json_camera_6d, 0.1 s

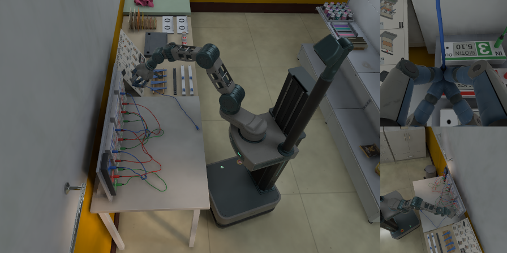R -328 -260 1692, -62 48 62, -55 29 -78, 4, tips 0 -14 155, 14 0 155, 0 8 152, -9 0 152. Base. Camera 2189, 4 -61 -79
{"arm": {"position": [-0.328, -0.260, 1.692], "rotation": [0.556, 0.827, -0.080, -0.551, 0.295, -0.781], "gripper": 0.004, "thumb": [0.000, -0.014, 0.155], "index": [0.014, 0.000, 0.155], "middle": [0.000, 0.008, 0.152], "ring": [-0.009, 0.000, 0.152]}, "base": [0.000, 0.000, 0.000]}

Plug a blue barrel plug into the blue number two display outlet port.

{"arm": {"position": [-0.334, -0.271, 1.668], "rotation": [0.582, 0.810, -0.071, -0.530, 0.312, -0.788], "gripper": 0.000, "thumb": [0.000, -0.002, 0.148], "index": [-0.007, 0.000, 0.142], "middle": [0.000, -0.006, 0.142], "ring": [0.006, 0.000, 0.142]}, "base": [0.000, 0.000, 0.000]}
